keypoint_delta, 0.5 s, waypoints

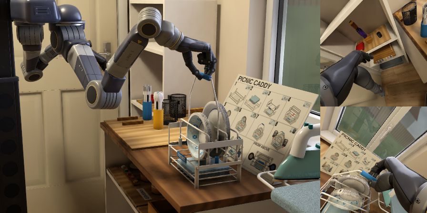R 132 211 1330, 32 94 12, 88 -34 33, 10, tips 16 34 124, 24 59 125, 7 59 126, -10 43 56, -22 42 51. L -295 353 2123, 0 100 0, -83 0 -55, 96, tips 15 12 123, 21 -106 124, 4 -106 125, -13 -107 122, -28 -104 102. Base. Camera 530, 0 23 97, 100 0 0

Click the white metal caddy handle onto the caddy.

R498508500510497501492504494t502520492i498491497m499490495r500499500l501500500 L500500500500500500500500500
